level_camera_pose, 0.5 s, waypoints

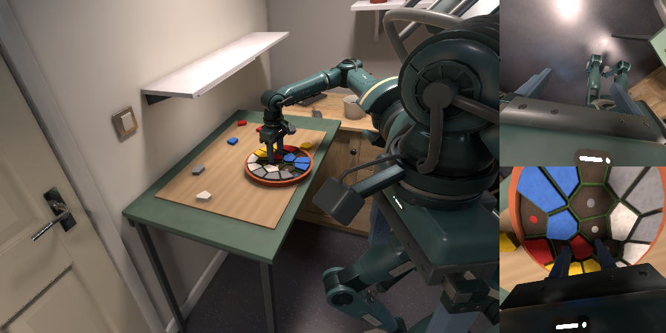R 37 581 926, 0 100 0, -63 0 -77, 44. L 129 279 190, 0 100 0, -6 0 100, 110. Base. Camera 626, -5 55 83, 100 10 0
R509645481500600500437500423044 L532570298500600500494500600110 B500500500

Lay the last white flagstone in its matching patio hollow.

R509642481500600500436500423042 L532570297
